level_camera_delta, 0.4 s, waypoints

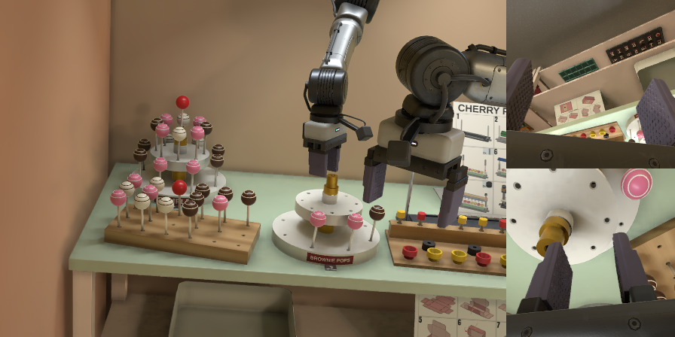R 194 537 1511, 6 100 -6, -57 -2 -82, 39. L 230 358 898, 0 100 0, -80 0 60, 94. Base. Camera 724, 3 34 94, 100 -8 0

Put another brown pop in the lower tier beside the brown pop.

R369522513497486492500 L500500500
